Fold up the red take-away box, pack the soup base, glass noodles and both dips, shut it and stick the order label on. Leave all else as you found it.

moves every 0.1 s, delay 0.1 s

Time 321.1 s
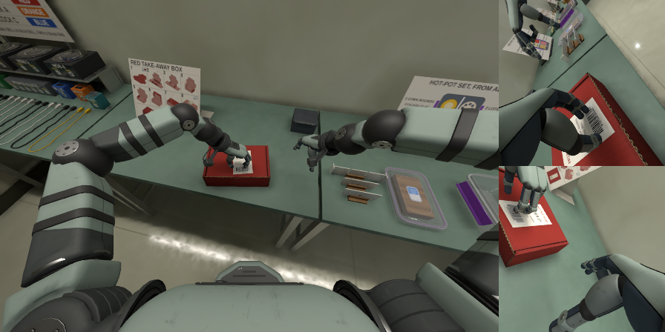C555 R544611336499600500468500595081t513489603i520590604m505590605r492534555e600533271 L488628340495600499401495485035t512484604i519437605m505437605r491467555e413569300 E500554

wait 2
L499500500
R499500499
hold
R499499499
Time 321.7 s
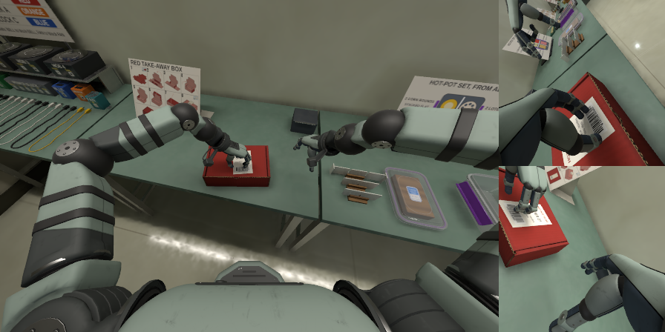C555 R544611337499600500468500595081t513489603i520590604m505590605r492534555e600533271 L487628340495600499401495485035t512484604i519437605m505437605r491467555e413569300 E500554

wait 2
L492484499500499500500t500504500i501496500m500496500
L482470499500497500500t500508500i501493500m500493500
L468472499501494499500t500510500i500490500m500490500
L457484498501492499500t500511500i500489500m500489500e470499481
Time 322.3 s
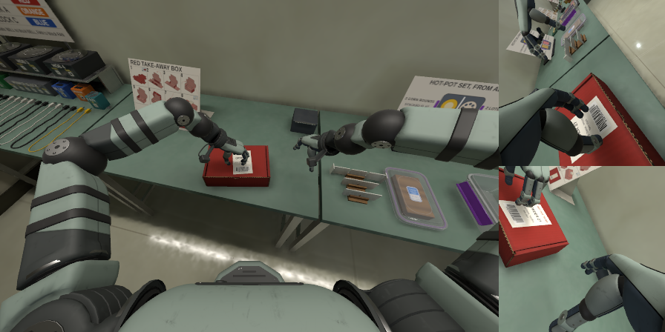C555 R544611336499600500468500595081t513489603i520590604m505590605r492534555e600533271 L484623340495600499402495483041t512488604i520433605m505433605r491467555e410566298 E500554

L451490499500491499500t500511500i500489500m500489500
L450492500500491499500t500512500i500489500m500489500
L452491500500492498500t500512499i500492500m500489500
L452491499500492499500t500509499i500493499m500491500
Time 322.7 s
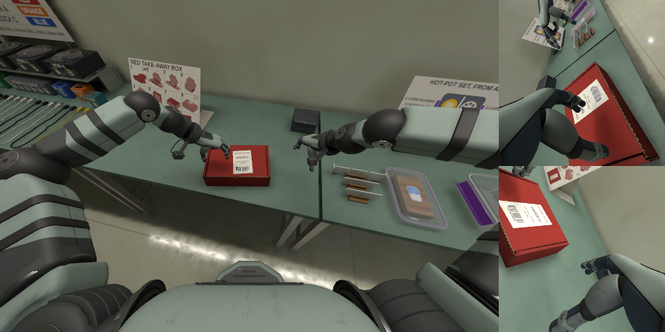C555 R544610336500600500468500595081t513489603i520590604m505590605r492534555e601533271 L465617341497600499404497471069t512501604i520419606m505420605r491467555e397565289 E500554

L452491499501491499500i500495499m500494500
L452491499501491499500e480504477
L452491499500491499500
L455493499500492499500
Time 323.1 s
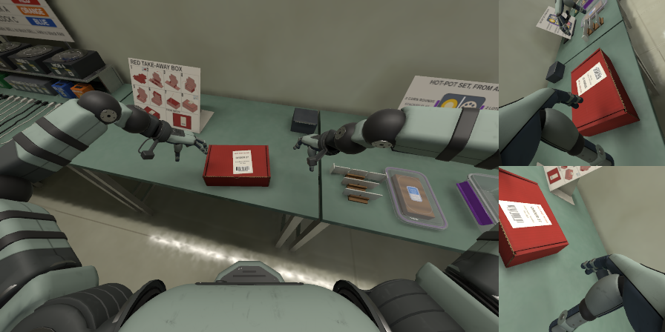C555 R544610337499600500468500595081t513489603i520590604m505590605r492534555e600533271 L445613341499600500409499459080t512510603i520411604m505411605r491467555e386565278 E500554

L472495499500495500500
L490498499
hold
hold
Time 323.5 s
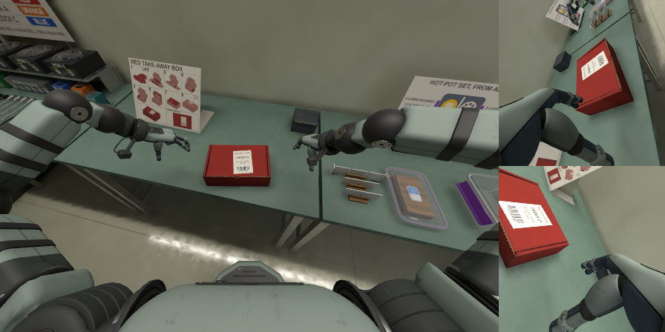C555 R544610337500600500468500595081t513489603i520590604m505590605r492534555e601533272 L433611341500600500412500452080t512510603i520411604m505410605r491467555e383565273 E500554

hold
hold
hold
L501498499
hold
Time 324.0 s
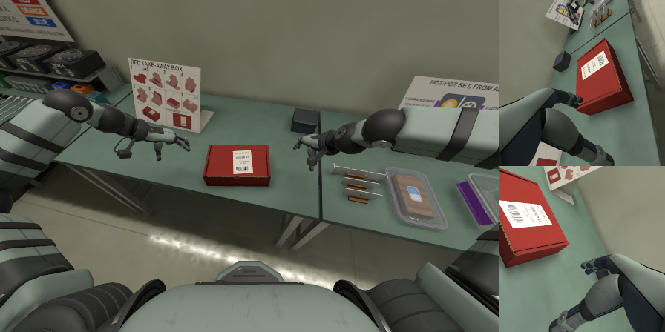C555 R544610337500600500468500595081t513489603i520590604m505590605r492534555e601533271 L433611341500600500412500452080t512510603i520411604m505410605r491467555e383565273 E500554

hold
hold
hold
hold
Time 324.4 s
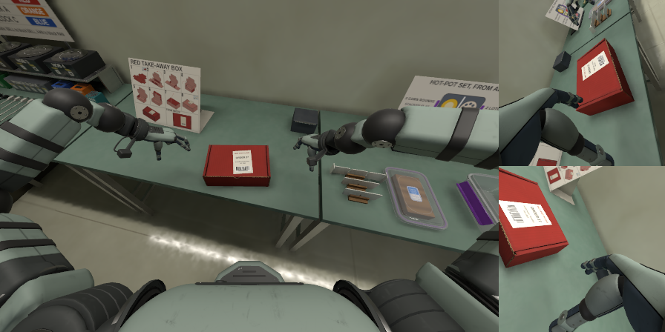C555 R544611337500600500468500595081t513489603i520590604m505590605r492534555e601533271 L433611341500600500412500452080t512510603i520411604m505410605r491467555e383565273 E500554

hold
hold
hold
hold
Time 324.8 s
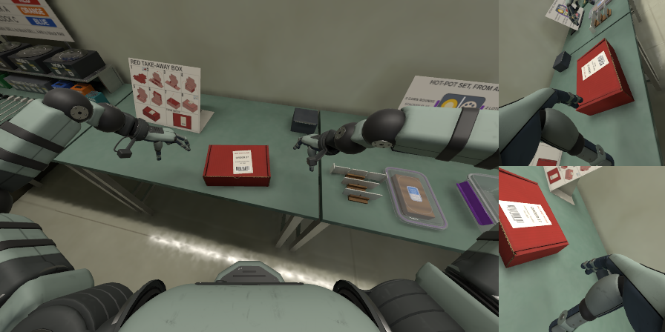C555 R544611337500600500468500595081t513489603i520590604m505590605r492534555e601533271 L433611341500600500412500452080t512510603i520411604m505410605r491467555e383565273 E500554

done
